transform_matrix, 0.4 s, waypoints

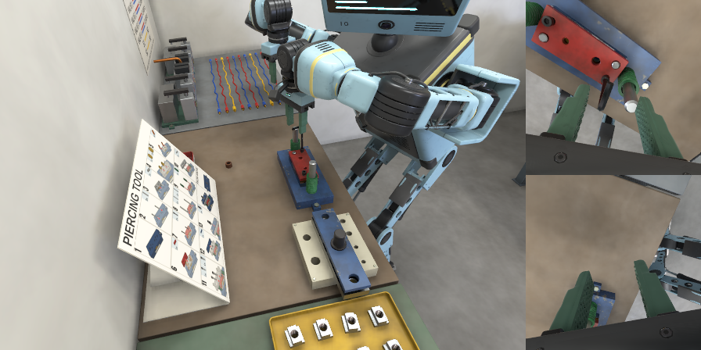R 315 -266 217, 1 0 -100, -99 -16 -1, 44. L 404 -49 167, -2 1 -100, 1 -100 -1, 49. Camera 885 596 681, -36 -66 -66, -85 53 -7
right matrix: 0.158 -0.987 0.009 0.315 -0.987 -0.158 0.004 -0.266 -0.003 -0.010 -1.000 0.217; gripper: 0.044
left matrix: 1.000 0.013 -0.019 0.404 0.013 -1.000 0.008 -0.049 -0.019 -0.008 -1.000 0.167; gripper: 0.049

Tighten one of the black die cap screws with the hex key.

right matrix: 0.156 -0.988 0.009 0.315 -0.988 -0.156 0.003 -0.266 -0.001 -0.009 -1.000 0.217
left matrix: 0.969 0.245 -0.017 0.399 0.245 -0.969 0.004 -0.088 -0.016 -0.008 -1.000 0.168
